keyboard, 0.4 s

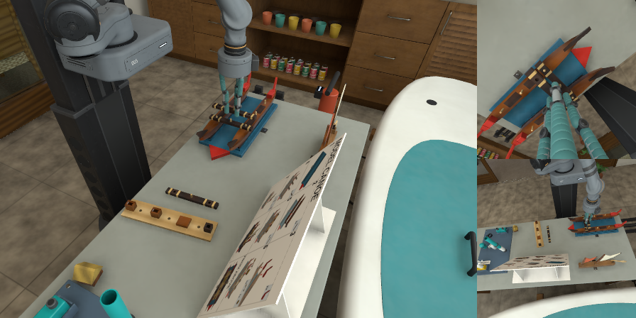R -4 577 859, -1 100 -1, -44 -1 -90, 27. Base. Camera 685, 2 68 73, 100 -2 0

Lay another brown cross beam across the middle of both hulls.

> d25 f11 w54 x27
